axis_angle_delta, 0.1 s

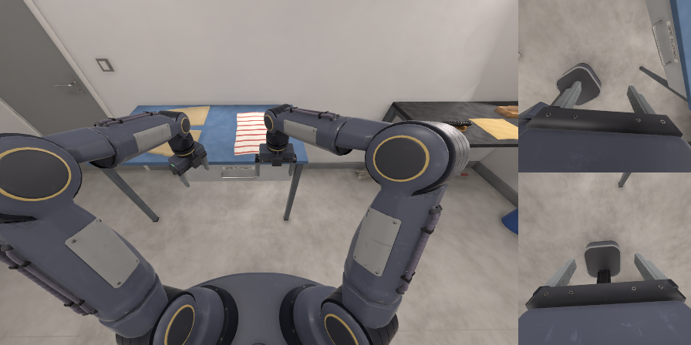R 481 -61 446, 0 0 -100, 0 -100 0, 110. L 474 229 440, 3 -1 -100, 81 -58 3, 87. Base. Camera 52 0 930, 66 -1 -75, -1 -100 0

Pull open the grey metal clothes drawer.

right position: 0.0 0.0 0.0; rotation: 0.47 -0.88 -0.04 0.1
left position: 0.2 -0.8 -1.6; rotation: 0.00 0.01 1.00 9.0; gripper: 8.4
base: 0.0 0.0 0.0
